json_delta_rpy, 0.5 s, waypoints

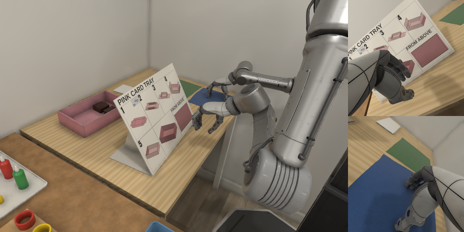R 587 -199 15, 3 0 -100, 98 18 3, 86, tips 10 -3 133, 25 99 136, 7 99 135, -11 99 132. L 361 212 122, 17 5 -98, -94 -30 -17, 30, tips 15 -28 134, 25 -74 136, 7 -74 135, -11 -75 132. Base. Camera -43 835 630, 57 -62 -54, -70 -71 7

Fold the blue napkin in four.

{"right": {"position": {"x": 0.1, "y": 0.1, "z": -2.6}, "rotation": {"roll": 0.1, "pitch": -0.1, "yaw": 0.0}, "grip": 0.71, "thumb": {"thumb_x": 1.0, "thumb_y": 7.1, "thumb_z": -0.1}, "index": {"index_x": 0.2, "index_y": -4.2, "index_z": -0.2}, "middle": {"middle_x": 0.0, "middle_y": -3.2, "middle_z": -0.3}, "ring": {"ring_x": 0.0, "ring_y": -2.4, "ring_z": 0.0}}, "left": {"position": {"x": 0.5, "y": -0.2, "z": -0.2}, "thumb": {"thumb_x": -0.1, "thumb_y": 0.4, "thumb_z": 0.0}, "index": {"index_x": 0.0, "index_y": -0.5, "index_z": 0.0}, "ring": {"ring_x": 0.0, "ring_y": -0.1, "ring_z": 0.0}}, "base": {"forward": -0.1, "left": 0.0, "turn_left": 0.0}}
